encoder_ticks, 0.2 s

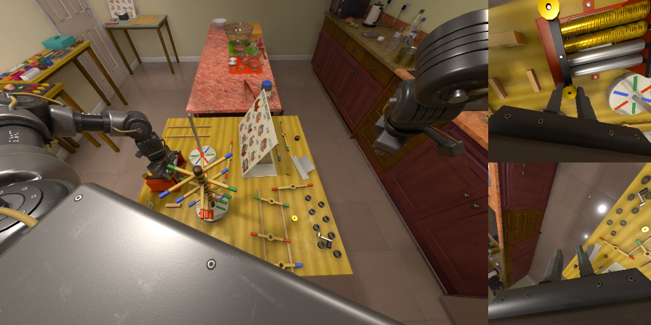R joints 128 16 -123 117 -75 0 117, 547 -223 420, 42 -29 -86, -81 32 -49, 26. L joints 78 73 -111 109 -60 -14 32, 361 493 116, 0 0 -100, 100 -2 0, 25. Torso joints 934. Base. Head 22 54. Camera 118 27 760, 55 22 -81, 37 -93 0
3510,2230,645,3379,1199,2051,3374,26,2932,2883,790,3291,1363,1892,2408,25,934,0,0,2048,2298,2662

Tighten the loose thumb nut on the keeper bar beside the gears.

3510,2230,645,3379,1199,2051,3374,26,2934,2884,787,3292,1365,1892,2069,17,934,0,0,2048,2298,2662
